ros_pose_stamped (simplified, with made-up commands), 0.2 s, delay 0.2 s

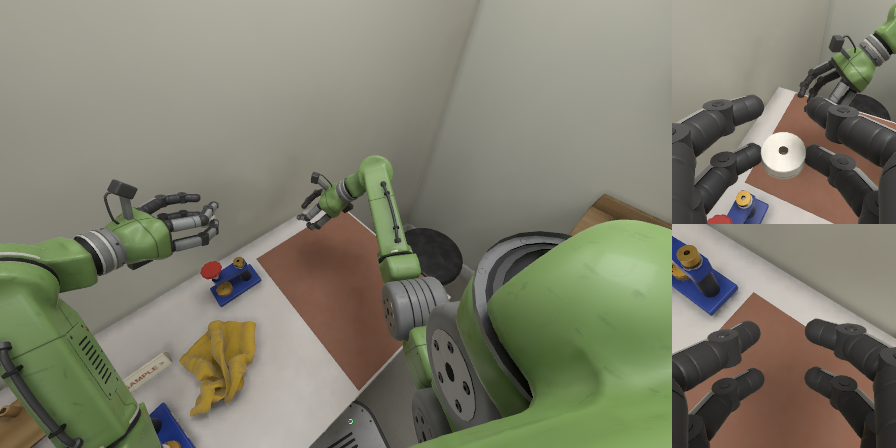R 601 -199 1068, 44 55 -71, 78 -63 0, 28, tips 18 -22 147, 18 22 146, -18 22 147, -18 -22 147. L 511 33 1283, 54 -74 -41, -81 -59 0, 27, tips 18 21 147, 18 -21 147, -18 -22 147, -18 22 146. Base. Head -27 50. Camera 102 -36 1648, 57 -29 -77, -46 -89 0
right_pose: {position: {x: 0.6012, y: -0.1990, z: 1.0676}, orientation: {x: -0.835, y: -0.400, z: -0.341, w: 0.165}}
right_gripper: {position: 0.0280}
right_thumb: {thumb_x: 0.0181, thumb_y: -0.0224, thumb_z: 0.1467}
right_index: {index_x: 0.0184, index_y: 0.0216, index_z: 0.1464}
right_middle: {middle_x: -0.0184, middle_y: 0.0221, middle_z: 0.1469}
right_ring: {ring_x: -0.0184, ring_y: -0.0223, ring_z: 0.1470}
left_pose: {position: {x: 0.5107, y: 0.0325, z: 1.2831}, orientation: {x: 0.749, y: -0.380, z: 0.485, w: 0.245}}
left_gripper: {position: 0.0265}
left_thumb: {thumb_x: 0.0185, thumb_y: 0.0215, thumb_z: 0.1467}
left_index: {index_x: 0.0184, index_y: -0.0211, index_z: 0.1466}
left_middle: {middle_x: -0.0184, middle_y: -0.0219, middle_z: 0.1466}
left_ring: {ring_x: -0.0184, ring_y: 0.0218, ring_z: 0.1465}
base: {forward: 0.0000, left: 0.0000, turn_left: 0.000}
head: {pan: -0.472, tilt: 0.874}

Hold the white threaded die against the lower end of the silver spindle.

right_pose: {position: {x: 0.6010, y: -0.1986, z: 1.0677}, orientation: {x: -0.835, y: -0.400, z: -0.341, w: 0.165}}
right_gripper: {position: 0.0283}
right_thumb: {thumb_x: 0.0181, thumb_y: -0.0228, thumb_z: 0.1464}
right_index: {index_x: 0.0184, index_y: 0.0217, index_z: 0.1463}
right_middle: {middle_x: -0.0184, middle_y: 0.0220, middle_z: 0.1470}
right_ring: {ring_x: -0.0184, ring_y: -0.0223, ring_z: 0.1472}
left_pose: {position: {x: 0.5105, y: 0.0330, z: 1.2832}, orientation: {x: 0.749, y: -0.380, z: 0.485, w: 0.245}}
left_gripper: {position: 0.0268}
left_thumb: {thumb_x: 0.0185, thumb_y: 0.0210, thumb_z: 0.1465}
left_index: {index_x: 0.0184, index_y: -0.0210, index_z: 0.1467}
left_middle: {middle_x: -0.0184, middle_y: -0.0119, middle_z: 0.1445}
left_ring: {ring_x: -0.0184, ring_y: 0.0117, ring_z: 0.1444}
base: {forward: 0.0001, left: 0.0002, turn_left: 0.000}
head: {pan: -0.421, tilt: 0.878}
